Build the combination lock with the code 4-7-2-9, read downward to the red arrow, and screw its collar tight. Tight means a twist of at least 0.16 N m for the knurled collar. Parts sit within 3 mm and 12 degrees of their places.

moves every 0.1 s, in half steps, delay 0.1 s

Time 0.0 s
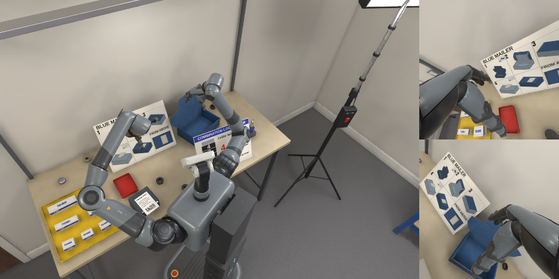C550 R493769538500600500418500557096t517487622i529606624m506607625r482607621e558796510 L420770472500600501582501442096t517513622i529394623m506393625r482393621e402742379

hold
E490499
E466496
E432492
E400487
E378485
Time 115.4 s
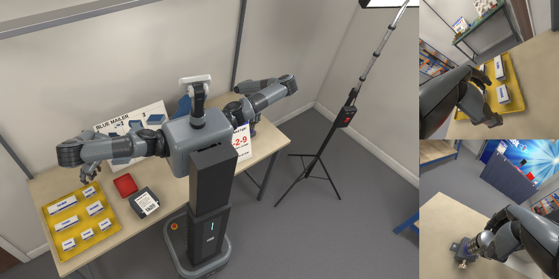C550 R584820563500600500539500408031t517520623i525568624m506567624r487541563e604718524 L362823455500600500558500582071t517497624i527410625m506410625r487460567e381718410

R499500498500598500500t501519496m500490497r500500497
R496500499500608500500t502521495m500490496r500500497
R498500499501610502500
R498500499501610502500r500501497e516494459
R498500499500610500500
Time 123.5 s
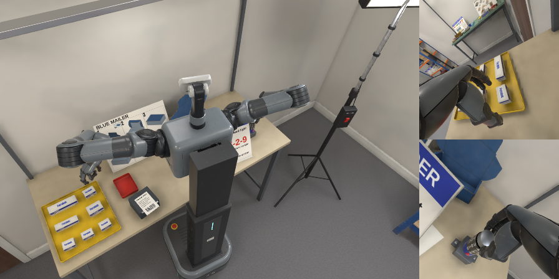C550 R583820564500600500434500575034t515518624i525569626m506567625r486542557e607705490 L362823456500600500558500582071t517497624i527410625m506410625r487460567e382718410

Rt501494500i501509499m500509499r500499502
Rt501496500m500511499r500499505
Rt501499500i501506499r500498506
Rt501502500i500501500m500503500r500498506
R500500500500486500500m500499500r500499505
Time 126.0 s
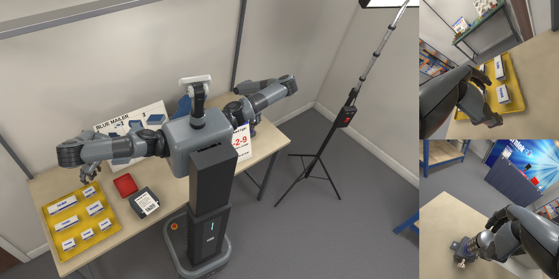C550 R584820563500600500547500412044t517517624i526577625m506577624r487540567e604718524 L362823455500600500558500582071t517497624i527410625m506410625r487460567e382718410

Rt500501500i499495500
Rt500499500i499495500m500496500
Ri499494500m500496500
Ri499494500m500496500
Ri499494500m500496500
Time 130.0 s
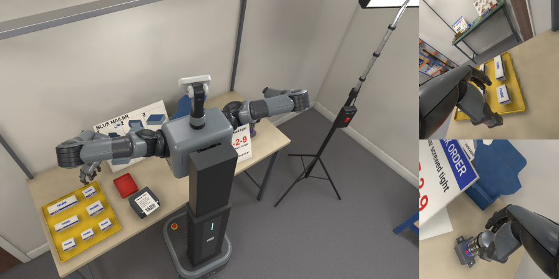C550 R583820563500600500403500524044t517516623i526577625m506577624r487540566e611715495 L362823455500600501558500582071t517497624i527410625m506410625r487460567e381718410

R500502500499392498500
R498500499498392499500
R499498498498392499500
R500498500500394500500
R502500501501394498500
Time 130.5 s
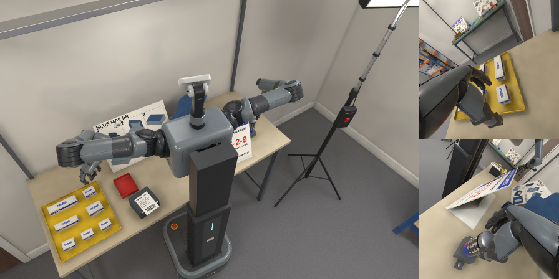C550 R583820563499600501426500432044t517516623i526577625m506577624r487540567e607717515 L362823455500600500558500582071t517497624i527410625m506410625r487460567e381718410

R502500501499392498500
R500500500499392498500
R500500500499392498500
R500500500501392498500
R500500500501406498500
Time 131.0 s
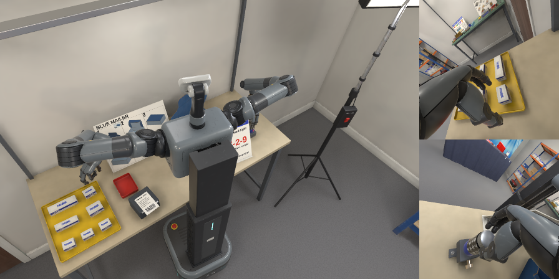C550 R584820563499600500516500401044t517516623i526577625m506577624r487540567e604718524 L362824455500600500558500582071t517497624i527410625m506410625r487460567e381718410

R500500500501446498500
R500500500501480498500
hold
hold
Rt500504500i500496500m500497500
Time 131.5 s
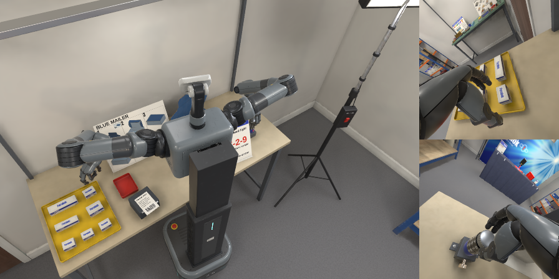C550 R584820563500600500540500408044t517516623i526577625m506577624r487540567e604718524 L362823455500600500558500582071t517497624i527410625m506410625r487460567e381718410

Rt500505500i500495500m500495500
Ri500495500
Rt500499500i499495500m500495500
Ri499495500m500496500
R501500498i499495500m500496500
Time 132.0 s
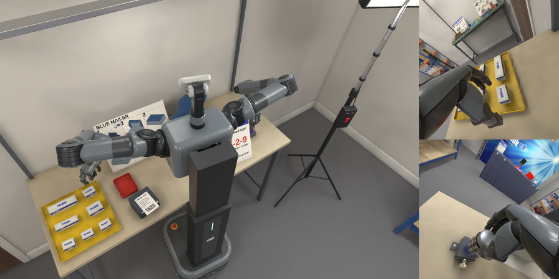C550 R584820563500600500540500408036t517518624i526569625m506571624r487540567e604718524 L362823455500600500558500582071t517497624i527410625m506410625r487460567e381718410

Ri499494500m500496500
Ri500500499m500496500
R500500500500514500500m500496500
R498500499500556500500m500495500
R498500499499592502500i500501500m500498500
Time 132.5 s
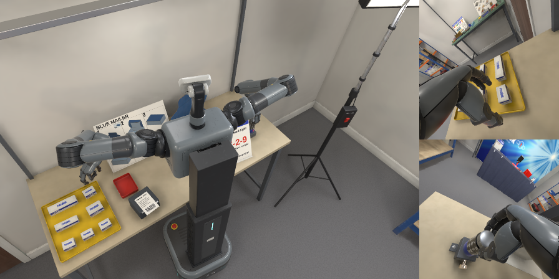C550 R584820563500600500523500403034t516516624i525568624m506565625r487540567e604718524 L362824455500600500558500582071t517497624i527410625m506410625r487460567e381718410

R500500500499608502500t501509499i500498500r500500499
R500500500499612502500t502517497i500494499m500495497r500500497
R499500502501612502500t502523496i499491498m500491496e517498461
R500500500502614501500t502521496r500500497
R498500499499614502500t503520496i499491498m500489496r500500497
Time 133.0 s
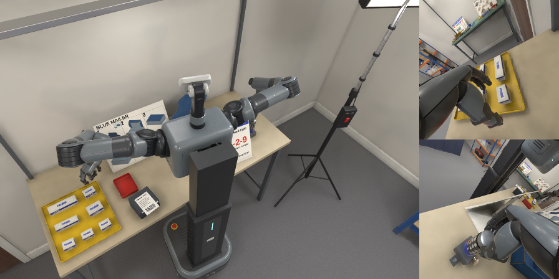C550 R583821564500600500430501429031t516520623i525567624m506566624r487540564e607717516 L362823456500600500558500582071t517497624i527410625m506410625r487460567e381718410

R501500498499612502500t502520496r500500497
R500500500502612501500r500500497
R500500500502612501500e511488408
R501498498501612502500t503520496r500501497
R502498499501610502500
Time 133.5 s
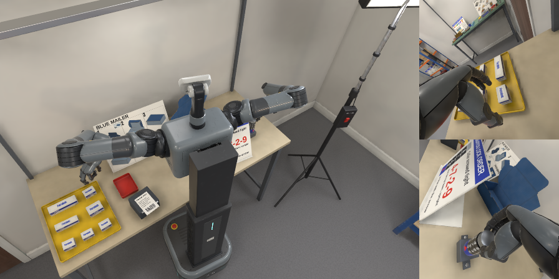C550 R583821564500600500403500524031t516520623i525567624m506566625r487540560e610714496 L362824455500600500558500582071t517497624i527410625m506410625r487460567e382718410

R502498499500606500500
R501498498500596500500r500501498
R499498498502560501500
R499498498502522501500
hold
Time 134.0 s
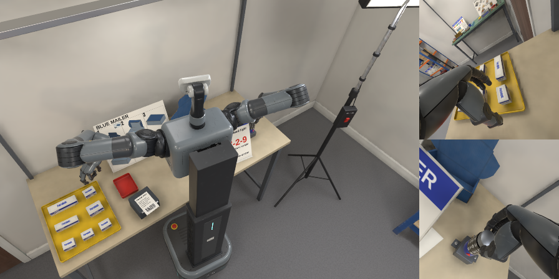C550 R583821565500600500439500579031t516520623i525567624m506567625r487542557e606705490 L362824456500600500558500582071t517497624i527410625m506410625r487460567e382718410

hold
Rt502514497i499492498m500491496r500501500
Rt501505499i500497499m500497499r500501500
Rt500499500i500501500m500501500r500499500
Rt500499500m500501500r500499500
Rt500499500i500502500m500502500
Rt500498500i500502500m500502500
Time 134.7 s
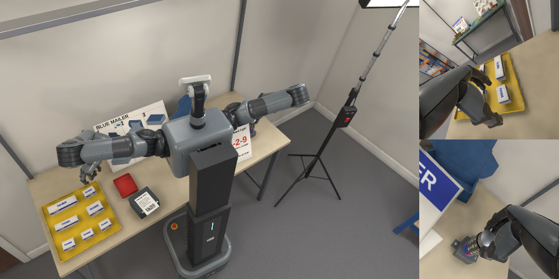C550 R583821564500600500439500579035t516518623i526569625m506569625r487542556e606704490 L362823455500600500558500582071t517497624i527410625m506410625r487460567e382718410

Rt500495500i501507500m500507500r500500502
Rm500509499r500499505
Rt501499500m500506499r500499505
Rt501502500i500502500r500499506
R500500500500494500500r500499505
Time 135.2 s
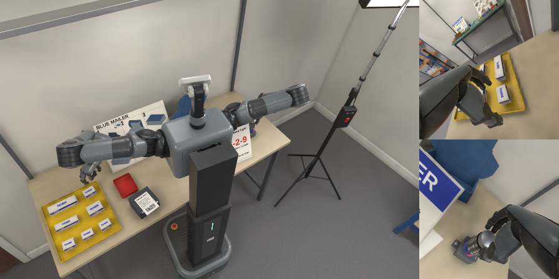C550 R583821564500600500439500579046t517515623i526576625m506577624r487541562e606704490 L362823455500600500558500582071t517497624i527410625m506410625r487460567e382718410

R501500498500460500500r500500504
R501500498501422498500r500500503e525558501
R501502498500398500500
R501502498498386499500
R499500502498382499500
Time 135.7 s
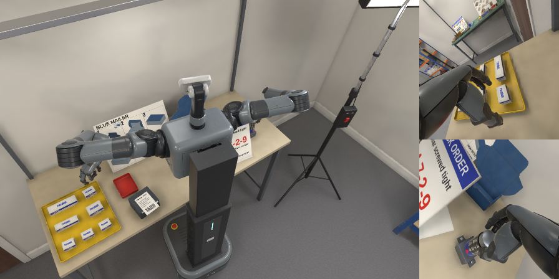C550 R583821563500600501402500520044t517516623i526577625m506577624r487540567e611716495 L362823455500600501558500582071t517497624i527410625m506410625r487460567e381718410

R499500502498382499500
R498500499498382499500
R499498498499382498500
R501500498499382498500
R501500498499382498500
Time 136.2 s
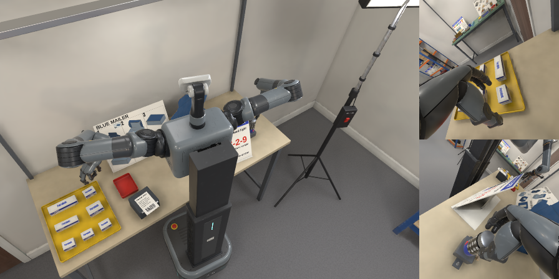C550 R583821563500600501437500423044t517516624i526577625m506577624r487540567e607718517 L362823455500600500558500582071t517497624i527410625m506410625r487460567e382718410

R501500498499382498500
R502500501501382498500
R502500501501382498500
R500500500499384498500
R498500499499416498500
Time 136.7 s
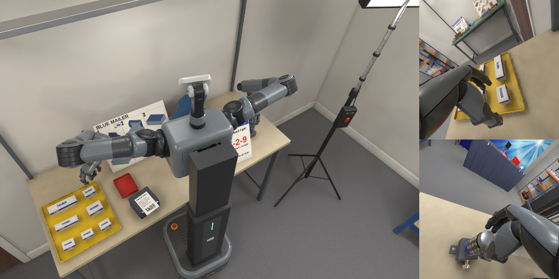C550 R584821563499600500538500408044t517516624i526577625m506577624r487540567e604718524 L362824455500600500558500582071t517497624i527410625m506410625r487460567e382718410

R498500501501462498500
hold
hold
Rt500501500i500499500
Rt500505500i500495500m500496500
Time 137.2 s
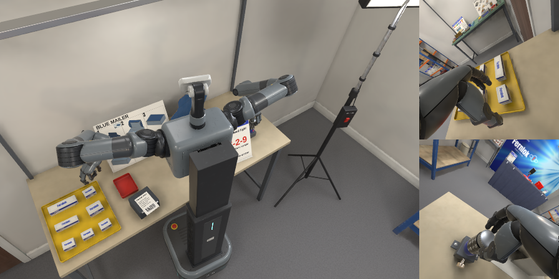C550 R584821564500600500553500415044t517516624i526576625m506577624r487540567e604718524 L362823455500600500558500582071t517497624i527410625m506410625r487460567e381718410

hold
Rt500505500i500495500m500496500
Rt500499500i500495500m500496500
R501500498i500495500m500496500
Ri500500499m500496500
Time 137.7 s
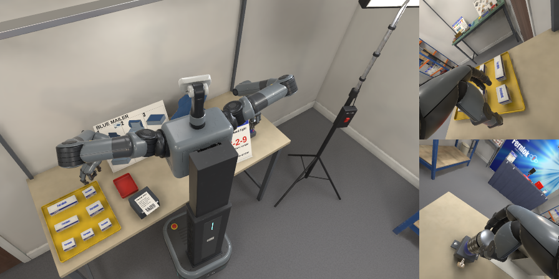C550 R584821563500600500553500415036t517518624i526570625m506571624r487540567e604718524 L362823455500600500558500582071t517497624i527410625m506410625r487460567e382718410

R501500498500530500500i500501500m500496501
R498500499499570502500m500496500
R500500500499594502500m500495500
R500500500499600502500m500494500
R500500500500602500500m500498500
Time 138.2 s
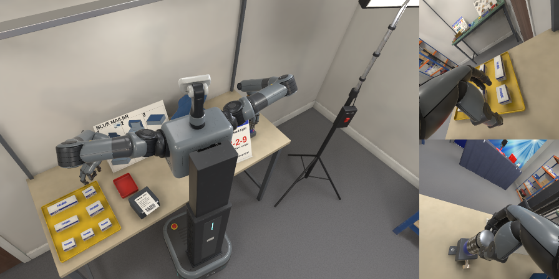C550 R583821563500600500495500400036t517516624i526571625m506566625r487540567e604718524 L362824456500600500558500582071t517497624i527410625m506410625r487460567e382718410

R500500500500602500500t501512499i500495499m500496498r500500499
R500500500501602502500t502524495i499489497m500491495r500500497
R500500500501602502500t504535490i499484496m500485493e518496449
R500500500499602502500i499487496m500484493r500500497
R498498499499602502500t504533490i499486496m500482493r500500497e520498431
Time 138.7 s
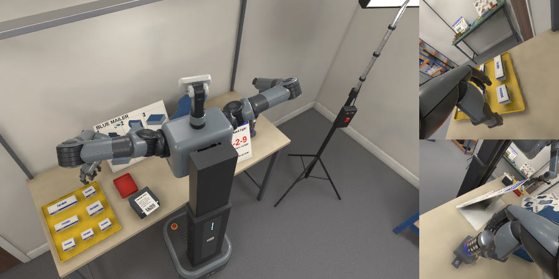C550 R583821564500600500416500445030t516520623i525567624m506566624r487540564e608717513 L362823456500600500558500582071t517497624i527410625m506410625r487460567e382718410

R499498498502594501500r500500497
R501498498502584501500r500500497
R501498498499578502500r500500497
R500498500499576502500
R501498498500554500500m500482492r500501497
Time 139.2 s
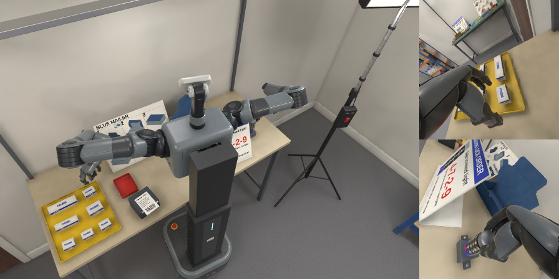C550 R583821564500600500402500520030t516520624i525566624m506566625r487540559e610715497 L362823456500600500558500582071t517497624i527410625m506410625r487460567e382718410

hold
hold
R501498498500514500500r500501499
R501498498502526501500
R501498498502520501500t504530491i499488497m500483493r500502499
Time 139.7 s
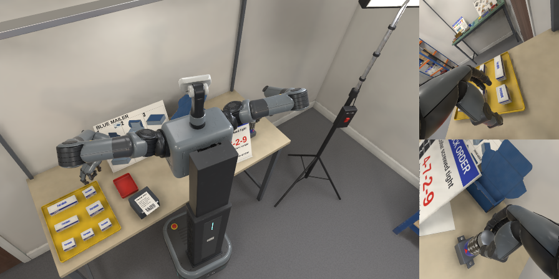C550 R583821564500600500408500538030t516520624i525567624m506566625r487542557e610713493 L362823456500600500558500582071t517497624i527410625m506410625r487460567e382718410

Rt504531490i499487496m500483492
Rt505533490i499486496m500482492
hold
R499498498500502500500
R499498498500518500500
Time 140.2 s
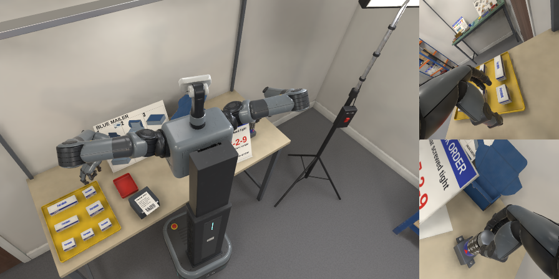C550 R583821564499600500409499542030t517521624i525567624m506566625r486543556e610713492 L362823456500600500558500582071t517497624i527410625m506410625r487460567e382718410

R501498498500536500500
R501498498500544500500
R501498498500542500500
R499498498500526500500
hold
